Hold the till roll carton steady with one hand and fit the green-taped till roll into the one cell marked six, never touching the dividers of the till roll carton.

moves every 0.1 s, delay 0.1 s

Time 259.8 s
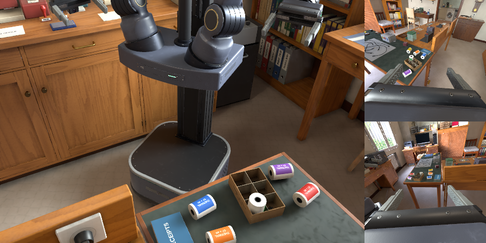C539 R434580471562528427423506436110e422518572 L571586451447538424418501557110e549514523

hold
R506502498501499500500 L500502496
R516505493502498500500 L499505489501501499500
R529509486504497499500 L498508479502503498500
R540513479507495499500 L497512470502504498500
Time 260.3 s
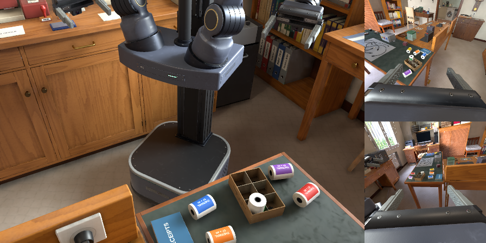C539 R439581468564529429424508435110e422518570 L571588447447539425419501558110e550514522

R546516476508495500500 L497514466502504498500
R547517476507495501500 L496515465502504498500
R546517476507496502500 L496515465502504498500
R546518475507497503460 L496515465502504498460
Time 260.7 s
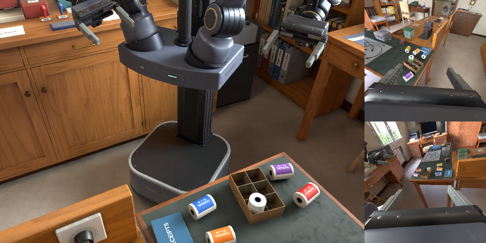C539 R461590456569538439430516431110e418519554 L569595431443544431423502564110e559515508

R544518475506498503460 L496515466502504497460
R544518475505499503460 L495515467502504497460
R544518474505500504460 L495516467502504498500
R543519473505501504460 L495516467502504498466
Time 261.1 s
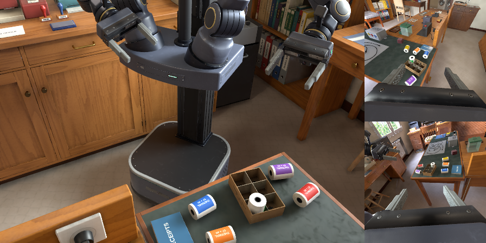C539 R480598445568547444430519431075e421521536 L567602416440548436428502569083e565519495

R541519473504502504460 L494515467502504497500
R540520473503503505460 L494516468502504497500
R541520472502504505468 L493517468502504498500
R540521470502505505500 L493517468502504498500
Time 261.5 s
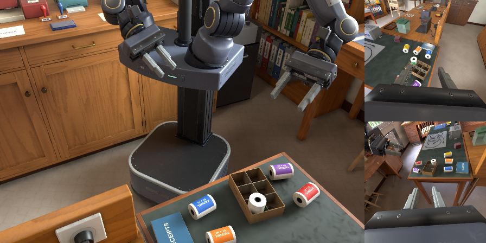C539 R495606434564554445428518433026e428525523 L564608403438552441432502573064e567523485

R538522469501506505500 L493517468502503497500
R536522469500507505500 L492518469502504497500
R535523469500508505500 L491519470502504498500
R534524467499509505500 L491519470502504498500
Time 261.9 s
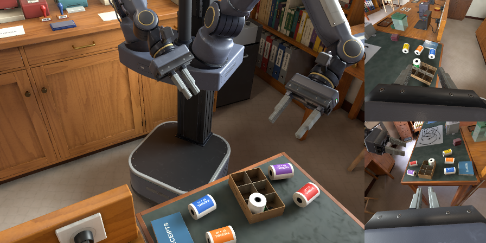C539 R512616421555559441421514440016e442532508 L561617389436556447437501578064e569530472

R533524465498510505500 L490520471502504498500
R530526464497511504500e536535472 L488521472502504497500
R528527464496512504500e529542471 L487523474502504497500
R523529462496513503500e530547473 L485524475502504498500
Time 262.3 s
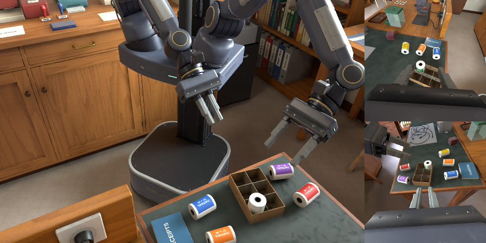C539 R526628406542561433413507452016e461543497 L557626376435560454442501582064e568539459

R520527464495512503500 L486523479501503498500
R514523470495510502500 L488519485501502498500
R509519477495509501500 L489515490501502498500
R505514482496507500500 L491512494501502499500
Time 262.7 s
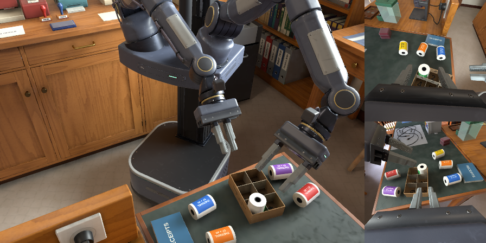C539 R534639392528559424406501466016e473561488 L551636367435563458446500584064e566549449

R501507489497504500500 L495506497
R499502496 L498502500
L499499501
hold
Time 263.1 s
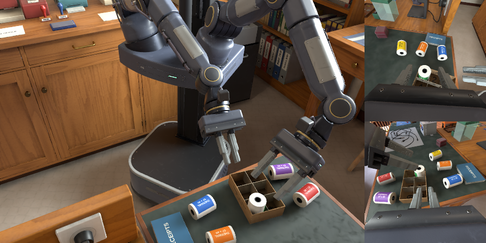C539 R535643388524556421404500471016e478569487 L549639366434564460447500585064e565552447

hold
hold
L500498502
R499498503 L500497503
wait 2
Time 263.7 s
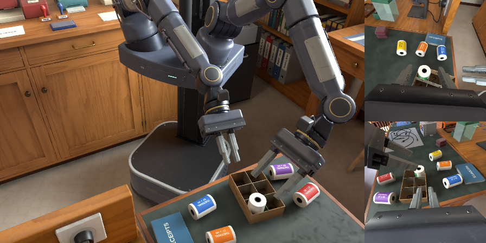C539 R535643388524556421404500471016e478569487 L549638366434564460447500585064e565552447

L499499501
hold
R500500501 L499499501
R500503498 L496502499
R501509494 L493507496500500499492
R502515490 L490514494
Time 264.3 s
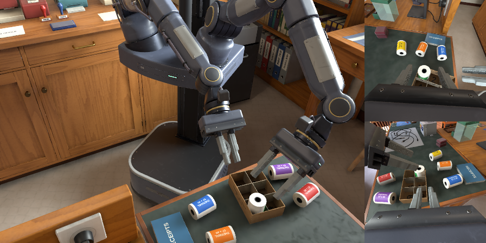C539 R535643388524556421404500471016e478570487 L549639366435564460447500585064e565552447

R503519489 L490519495
R502519490 L493519497
R501516493 L496516499
R501511496 L498511500
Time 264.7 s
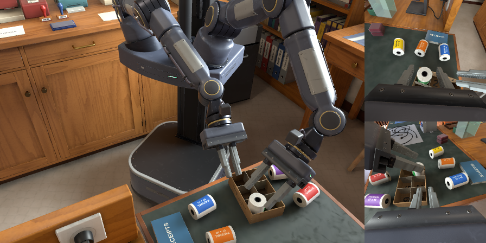C539 R536651383524556421404500471016e479580484 L545646363435565460447500585056e564557443

R501508499 L499508501
hold
R500500501 L500501502
hold
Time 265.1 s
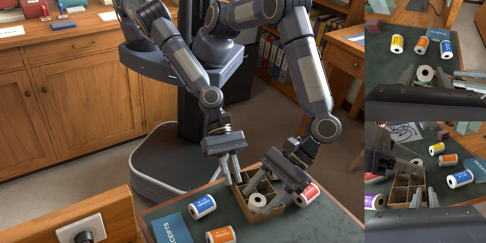C539 R537655381524556421404500471016e480585483 L545650363435564460447500585056e564559442

R499499502500500500484
R499499502
hold
hold
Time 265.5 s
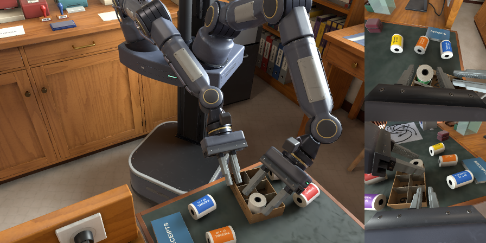C539 R537655381524556421404500471008e480586483 L545651363435564460447500585056e564559442

hold
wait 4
R500500503
hold
hold
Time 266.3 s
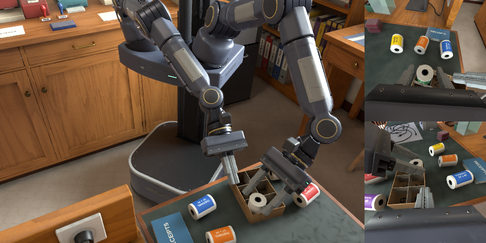C539 R537655381524556421404500471000e480586483 L545651363435565460447500585056e564559442

L500498501500500500479
hold
hold
L499499501
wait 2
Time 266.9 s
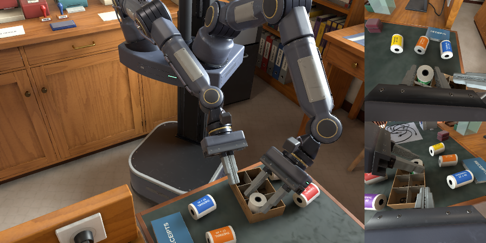C539 R537655381524556421404500471000e480586483 L545650363435565460447500585040e564559442

hold
L500497501
L499494501
L499489501
L499484501
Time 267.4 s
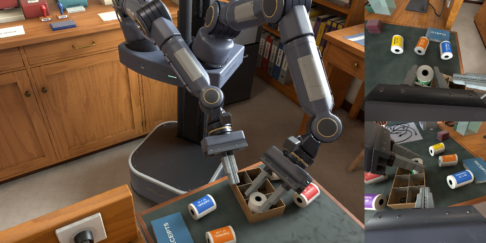C539 R537655381524556421404500471000e480586483 L544649363435565460447500585039e564559442

L500479501
L500476501
L500477504
L501480509
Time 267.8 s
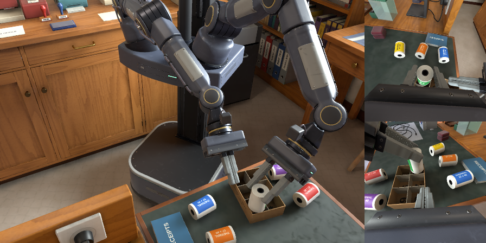C539 R537655381524556421404500471000e480586483 L545640363435565460447500585039e563553445

L503484520
L505490534
L507496543
L507501545
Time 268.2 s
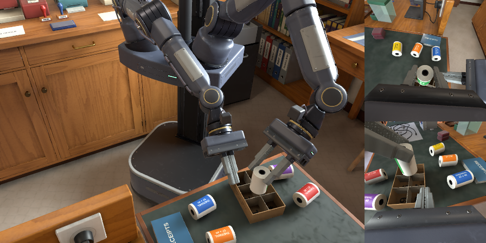C539 R537655381524556421404500471000e480586483 L546635373435564459447500585039e564546451

L505506537
L503511524
L501512512
L500508504
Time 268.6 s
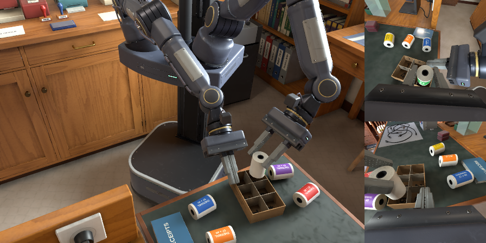C539 R537655381524556421404500471000e480586483 L549639386435564460447500585039e567541457

hold
L500500501
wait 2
L500499502
hold
L500500502
hold
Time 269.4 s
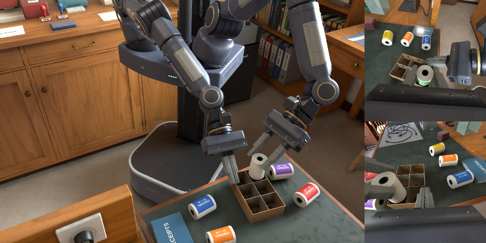C539 R537655381524556421404500471000e480586483 L549641387435564460447500585039e568542456

L500499501
hold
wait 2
L500500501
L500502501
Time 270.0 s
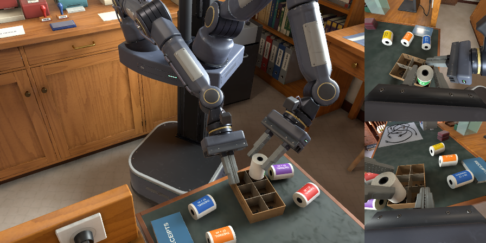C539 R537655381524556421404500471000e480586483 L549641387435564460447500585039e568542456

L500503501
L500504501
L500504502
L499504502
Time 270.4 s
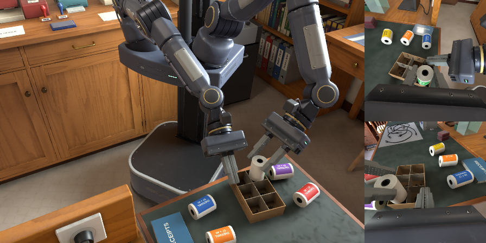C539 R537655381524556421404500471000e480586483 L549643387435564460447500585039e568543455

L499504501
L499504501
L500504501
L500504501
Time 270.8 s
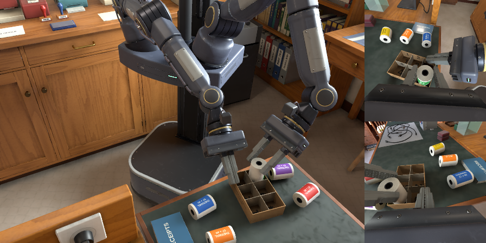C539 R537655381524556421404500471000e480586483 L549645387435564460447500585039e569545454

L500504501
L500504501
L500504502
L499504502
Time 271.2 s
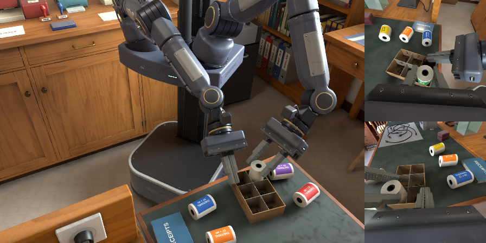C539 R537655381524556421404500471000e480586483 L549648387435564460447500585039e569546453

L499504501
L500504501
L500503501
L500502501
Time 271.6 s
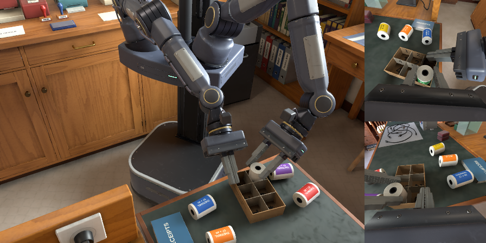C539 R537655381524556421404500471000e480586483 L549650387435564460447500585039e570547452

hold
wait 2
L499499501500500500513
hold
hold
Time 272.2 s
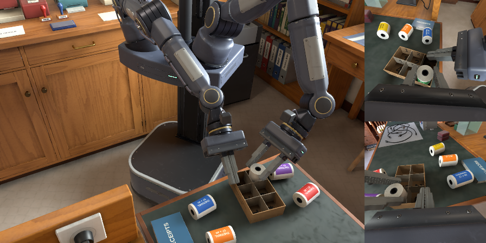C539 R537655381524556421404500471000e480586483 L549650387435564460447500585039e570548452

hold
hold
hold
R499499502500500500515 L500496502
L500491502
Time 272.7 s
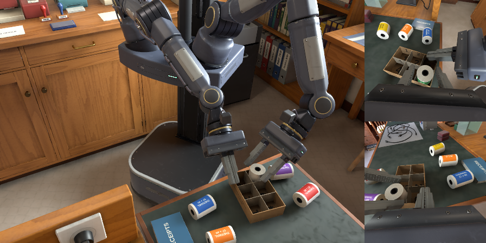C539 R537655381524556421404500471000e480586483 L549650387435564460447500585052e570548452

L501485503
L504480504
R499494502 L507476506
R498488504 L511471508
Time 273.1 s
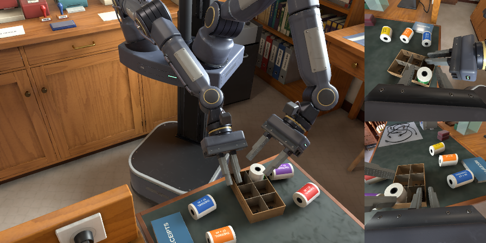C539 R537655381524556421404500471016e480586483 L550644388435564460447500585052e569544455

R497480509 L515470510
R495473516 L517471512
R493467524499500500529 L519472513
R490465532 L519474514
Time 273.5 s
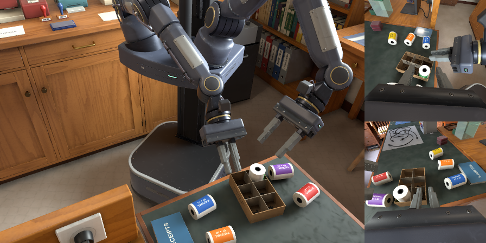C539 R535644387524556421404500471016e478571486 L558630392435564460447500585052e569536464

R489468535 L518476513
R490477529 L514482510
R493486520501500500500 L509489507
R497494510 L503495503
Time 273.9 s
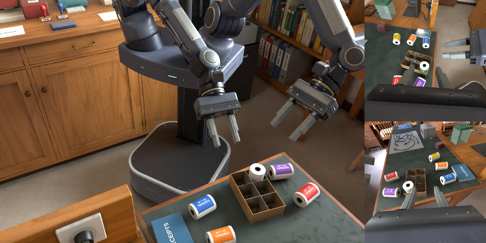C539 R532634398524555420404500471045e475557491 L564623396435564460447500585052e570533468

hold
hold
hold
hold
